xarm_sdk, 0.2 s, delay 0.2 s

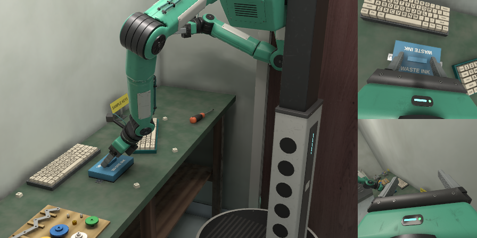R 510 -44 377, 50 86 -2, 86 -51 -4, 110. L 357 524 49, 62 12 -78, 18 -98 0, 73. Camera -617 1539 801, 51 -76 -40, -83 -55 -1
right.set_servo_cartesian([510.2, -43.6, 377.0, -115.5, -87.6, -4.8])
right.set_gripper_position(850)
left.set_servo_cartesian([357.2, 524.2, 48.7, 180.0, -39.0, 10.6])
left.set_gripper_position(567)

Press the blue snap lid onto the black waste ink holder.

right.set_servo_cartesian([510.5, -43.5, 376.8, -115.9, -87.5, -4.4])
left.set_servo_cartesian([346.2, 522.1, 98.6, 180.0, -39.0, 10.6])
